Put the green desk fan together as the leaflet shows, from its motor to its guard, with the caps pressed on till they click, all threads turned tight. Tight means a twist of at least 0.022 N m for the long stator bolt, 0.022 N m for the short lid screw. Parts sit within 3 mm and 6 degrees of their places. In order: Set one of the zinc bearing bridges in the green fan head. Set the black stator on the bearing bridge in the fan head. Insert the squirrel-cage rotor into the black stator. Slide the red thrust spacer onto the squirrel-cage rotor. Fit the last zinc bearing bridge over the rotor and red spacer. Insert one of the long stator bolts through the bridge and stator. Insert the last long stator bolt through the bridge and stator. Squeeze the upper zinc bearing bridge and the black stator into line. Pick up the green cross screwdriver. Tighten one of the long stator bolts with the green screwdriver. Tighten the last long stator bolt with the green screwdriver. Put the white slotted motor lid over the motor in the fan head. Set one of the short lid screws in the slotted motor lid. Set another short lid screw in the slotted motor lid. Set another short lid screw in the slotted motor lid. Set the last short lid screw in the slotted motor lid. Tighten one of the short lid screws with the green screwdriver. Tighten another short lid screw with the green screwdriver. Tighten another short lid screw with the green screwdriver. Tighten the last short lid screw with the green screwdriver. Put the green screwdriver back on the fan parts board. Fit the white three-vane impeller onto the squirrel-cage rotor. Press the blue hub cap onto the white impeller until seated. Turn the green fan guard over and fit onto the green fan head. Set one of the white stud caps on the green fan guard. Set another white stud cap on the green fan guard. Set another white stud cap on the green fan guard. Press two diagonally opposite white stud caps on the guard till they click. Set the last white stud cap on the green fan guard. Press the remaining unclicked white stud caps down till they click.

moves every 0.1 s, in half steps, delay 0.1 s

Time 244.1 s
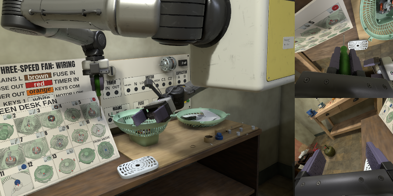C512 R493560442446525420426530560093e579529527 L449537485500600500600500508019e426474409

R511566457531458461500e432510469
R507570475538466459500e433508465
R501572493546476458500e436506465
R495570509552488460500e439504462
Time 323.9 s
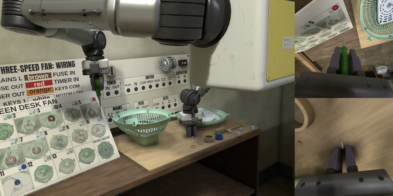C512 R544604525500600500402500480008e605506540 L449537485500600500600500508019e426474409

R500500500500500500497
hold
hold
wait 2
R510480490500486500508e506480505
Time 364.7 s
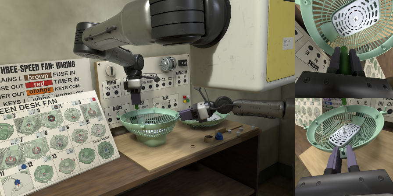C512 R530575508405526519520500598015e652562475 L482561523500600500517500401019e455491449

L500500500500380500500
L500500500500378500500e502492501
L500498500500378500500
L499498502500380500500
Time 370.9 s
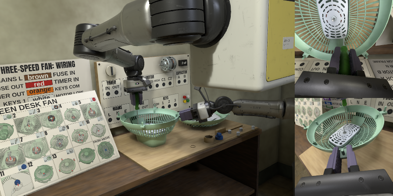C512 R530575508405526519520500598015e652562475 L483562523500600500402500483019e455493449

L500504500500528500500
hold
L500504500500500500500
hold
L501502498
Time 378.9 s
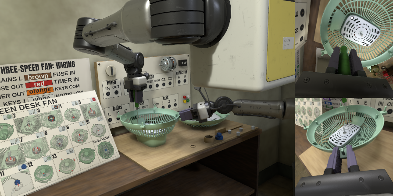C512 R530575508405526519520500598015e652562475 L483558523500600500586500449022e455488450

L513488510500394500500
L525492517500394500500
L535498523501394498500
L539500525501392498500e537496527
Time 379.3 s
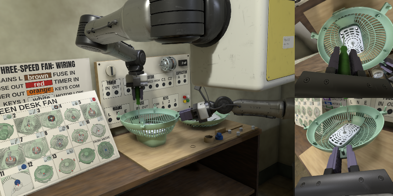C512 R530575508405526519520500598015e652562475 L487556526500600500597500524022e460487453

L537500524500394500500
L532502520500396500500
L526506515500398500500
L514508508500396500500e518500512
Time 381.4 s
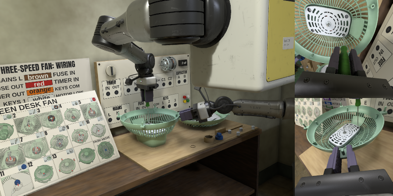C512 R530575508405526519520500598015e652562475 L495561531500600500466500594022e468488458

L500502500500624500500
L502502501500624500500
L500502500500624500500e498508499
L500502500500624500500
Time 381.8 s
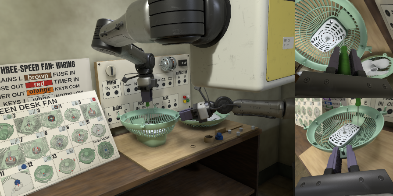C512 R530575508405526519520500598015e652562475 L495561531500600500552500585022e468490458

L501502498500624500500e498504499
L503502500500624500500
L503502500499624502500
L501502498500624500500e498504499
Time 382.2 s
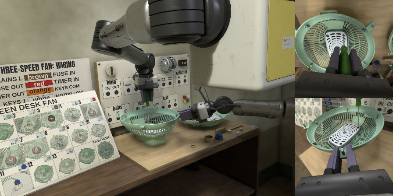C512 R530575508405526519520500598015e652562475 L495561531500600500599500513022e468491458

L501502498500624500500
L500502500500624500500
L500502500499624502500e503506502
L500502500499624502500
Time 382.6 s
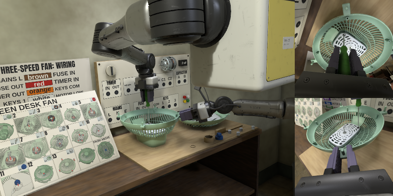C512 R530575508405526519520500598015e652562475 L495561531500600500572500431022e468492457

L500502497500624500500
L500502497500622500500e497502498
L500502497499624502500
L498502499499624502500
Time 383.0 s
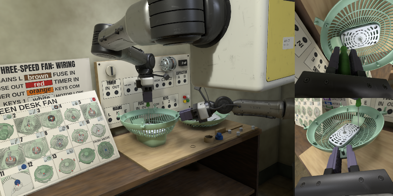C512 R530575508405526519520500598015e652562475 L495561531500600501491501400022e467493457

L498502499499624502500e502506501
L498502499499624502500
L498502499499624502500e501498498
L497502498500624500500
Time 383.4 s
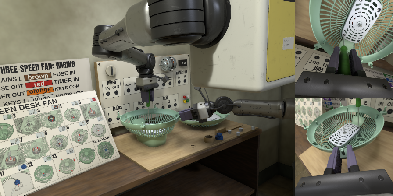C512 R530575508405526519520500598015e652562475 L496561531500600500417500445022e467494457

L496502499500614500500
L497502500500574503500
hold
hold
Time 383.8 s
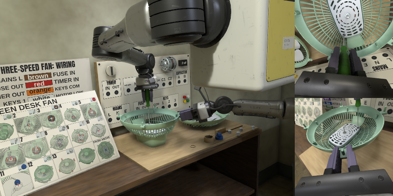C512 R530575508405526519520500598015e652562475 L495561531500600500400500497022e467495457

hold
L497498500502494501500
L497496500502480501500e499490502
L497496500500442503500
L502496501500402500500
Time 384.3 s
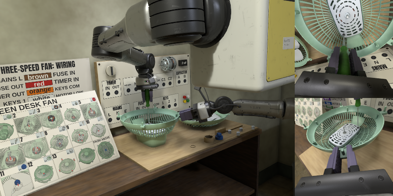C512 R530575508405526519520500598015e652562475 L495561531500600500401500486022e467494457

L503498500500382500500e503494502
L500500500500378500500
L500500500500378500500
L500500500500378500500e502498501
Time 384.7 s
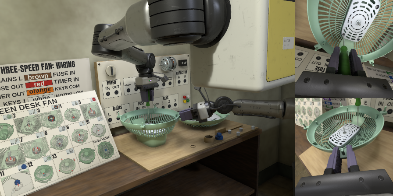C512 R530575508405526519520500598015e652562475 L495560531500600500444500417022e467494457

L500498500500378500500
L500498500500378500500e502492501
L500502500500378500500
L500500500500378500500e502494501
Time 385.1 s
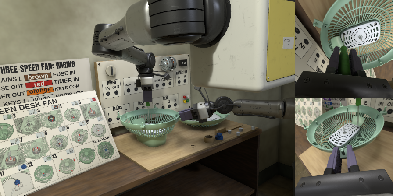C512 R530575508405526519520500598015e652562475 L495560531499600500528500404022e467492457

L500500500501376498500
L500500500501376498500e500494503
L500500500500378500500
L500500500500378500500e503490502
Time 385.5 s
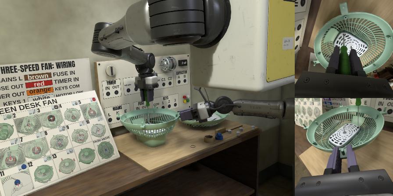C512 R530575508405526519520500598015e652562475 L495561531500600500592500461022e468492458

L500500500500378500500
L500498500500378500500
L500500500500378500500e503492502
L500500500500378500500
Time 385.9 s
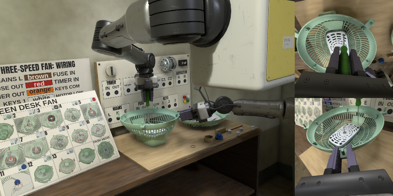C512 R530575508405526519520500598015e652562475 L495560531500600500589500546022e468490458

L500500500500376500500
L498500499501376498500e499494502
L498500499500378500500
L498498499500378500500e502488501
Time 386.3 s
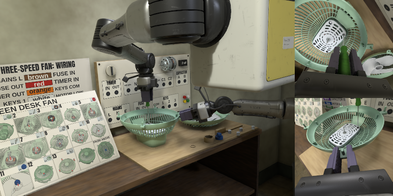C512 R530575508405526519520500598015e652562475 L495561531500600500520500598022e468489458

L503498500500378500500
L500500500500386500500e505490504
L500506500500426500500
L498506499500478500500
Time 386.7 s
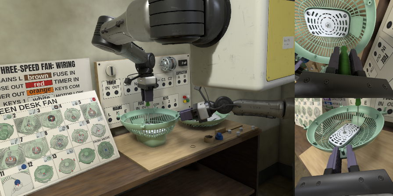C512 R530575508405526519520500598015e652562475 L495561531500600500441500581022e469487459

L500506500500544500500
L500504500500596500500e498508499
L500504500500620500500
L500502500500626500500
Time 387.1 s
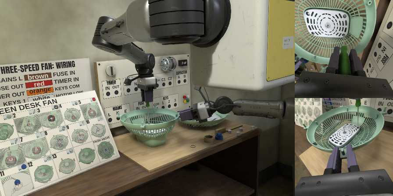C512 R530575508405526519520500598015e652562475 L495561531500600500477500597022e469489458

L498502499500626500500e495508496
L500502500500626500500
L500502500500624500500e500506500
L500502500500624500500
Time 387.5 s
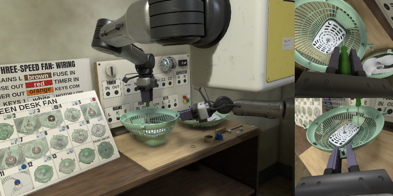C512 R530575508405526519520500598015e652562475 L495561531500600500562500579022e468490458

L500502500500624500500
L501502498499624502500e502508501
L501502498499624502500
L500502497500624500500e498500499
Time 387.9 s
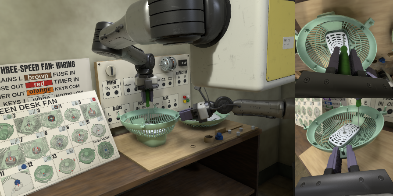C512 R530575508405526519520500598015e652562475 L495561531500600500600500501022e468492458

L498502499500624500500
L500502500500624500500
L500502500502624501500e498506499
L500502500502624501500
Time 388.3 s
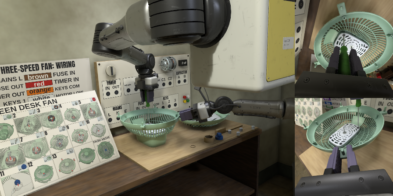C512 R530575508405526519520500598015e652562475 L495561531500600500564499423022e468493457

L500502500502622501500e500498500
L500502500502622501500
L498502499502624501500
L498502499500624500500e498504499
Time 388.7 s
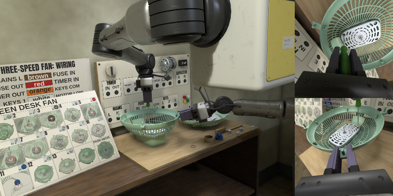C512 R530575508405526519520500598015e652562475 L495561531500600500480500402022e467494457

L498502499500624500500
L500502500500624500500
L500502500502624501500e498504499
L500502500500616500500
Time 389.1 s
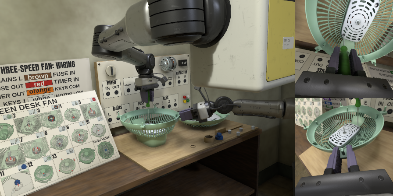C512 R530575508405526519520500598015e652562475 L495561531500600500411500454022e467494457

L498502499500574500500
L498502499500528500500
hold
L500502500
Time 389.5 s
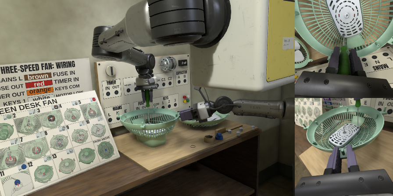C512 R530575508405526519520500598015e652562475 L495561531500600500400500497022e467495457

L500500500
L500498500500494500500
L500496500500482500500
L500496500500442500500e500488500
L500498500500402500500
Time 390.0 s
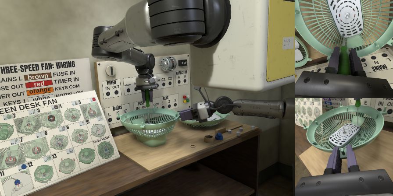C512 R530575508405526519520500598015e652562475 L495561531500600500401500486022e467494457

L500498500500382500500
L500498500500378500500e500494500
L502498501500378500500
L502500501500378500500
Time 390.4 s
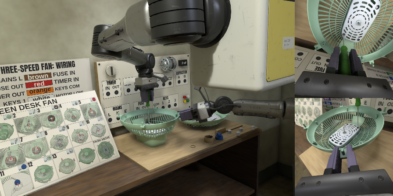C512 R530575508405526519520500598015e652562475 L495561531500600500444500417022e467493457

L500502500500378500500e502498501
L500500500500378500500
L500498500500378500500e502490501
L500500500498378499500
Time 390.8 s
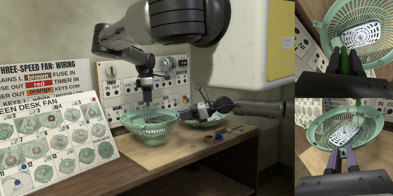C512 R530575508405526519520500598015e652562475 L495561531500600500528500404022e467492457

L499500502498376499500
L500500500500376500500e502496501
L500500500500378500500
L500500500500378500500e502492501
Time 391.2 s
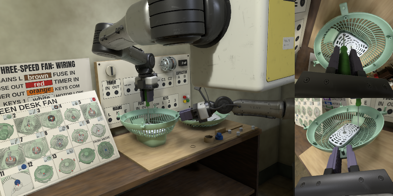C512 R530575508405526519520500598015e652562475 L495561531500600500592500462022e468492458

L498500499500378500500
L500498500500378500500e502490501
L500498500500378500500
L500500500500378500500e503490502
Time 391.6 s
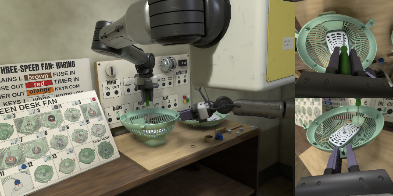C512 R530575508405526519520500598015e652562475 L495561531500600500588500547022e468490458

L498502499500378500500
L500500500500376500500
L500500500500376500500e503492502
L501500498500378500500
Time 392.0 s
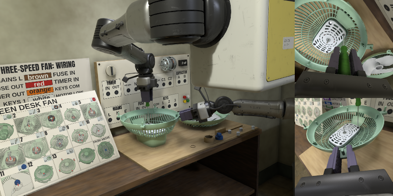C512 R530575508405526519520500598015e652562475 L495561531500600500520500598022e469489458

L500498497500378500500e502484501
L498500499500386500500
L500504500500426500500
L500508500500478500500
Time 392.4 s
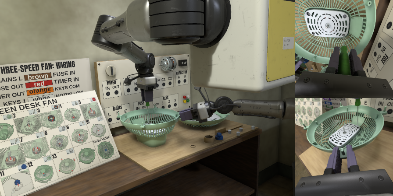C512 R530575508405526519520500598015e652562475 L495561531500600500441500581022e469487459

L500506500500544500500
L500504500500596500500e500506500
L500504500500620500500
L500504500500626500500
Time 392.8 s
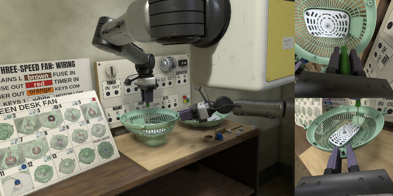C512 R530575508405526519520500598015e652562475 L495561531500600500476500597022e469488459

L500502500500626500500e497510498
L500502500501626498500
L500502500500626500500e498506499
L500502500500624500500
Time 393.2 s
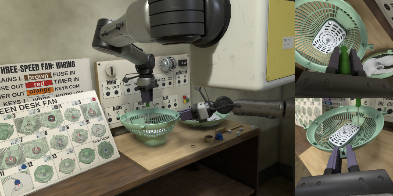C512 R530575508405526519520500598015e652562475 L495561531500600500561500579022e468490458

L500502500500624500500
L501502498500624500500e498506499
L501502498500624500500
L501502498499624502500
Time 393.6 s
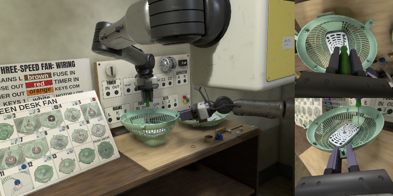C512 R530575508405526519520500598015e652562475 L495561531500600500600500501022e468492458

L500502500499624502500e501504498
L500502500500624500500
L498502499500622500500e498504499
L500502497502622501500
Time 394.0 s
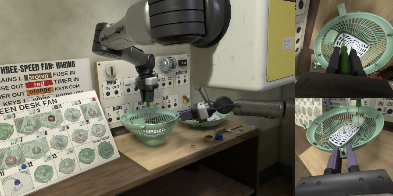C512 R530575508405526519520500598015e652562475 L495561531500600500564500423022e468493457

L500502497502624501500e499500502
L498502499499624502500
L498502499499624502500
L498502499502624501500e499506502
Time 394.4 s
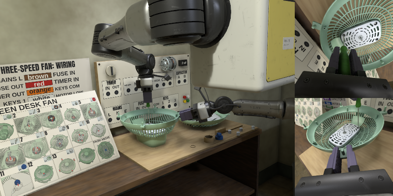C512 R530575508405526519520500598015e652562475 L495561531501600500480500402022e467494457

L498502499502624501500
L497502500502624501500e502500504
L499502502502624501500
L499502502502616501500
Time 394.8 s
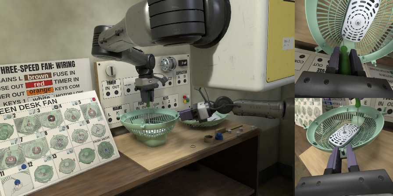C512 R530575508405526519520500598015e652562475 L495562531500600500411500454022e467494457

L499502502502574501500
L499502502502528501500
hold
L500502500502500501500
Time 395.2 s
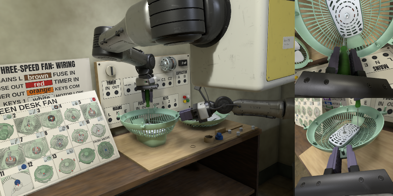C512 R530575508405526519520500598015e652562475 L495562531500600500400500497022e467495457

hold
L500498500502494501500
L499496502500480500500
L499496502500442500500e502490501
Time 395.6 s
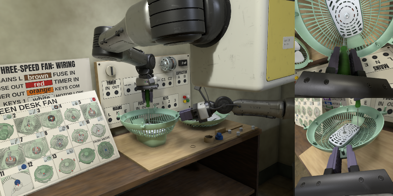C512 R530575508405526519520500598015e652562475 L495561531500600500400500494022e467495457

L500498500500402500500
L500498500500382500500
L501500498500378500500e500494500
L500500500500378500500
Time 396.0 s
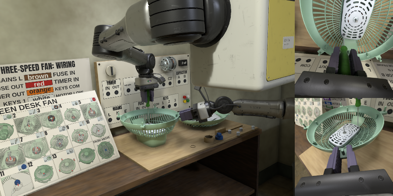C512 R530575508405526519520500598015e652562475 L495561531500600500427500432022e467494457

L502498501500378500500
L500500500500376500500e500496500
L500500500500378500500
L500500500500378500500e502490501
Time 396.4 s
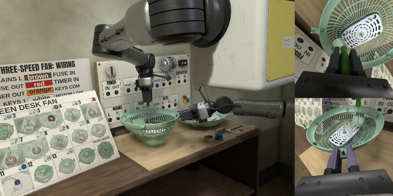C512 R530575508405526519520500598015e652562475 L495561531500600500507500400022e467493457

L500500500500378500500
L500500500500378500500
L500500500500378500500e502494501
L499500502500376500500
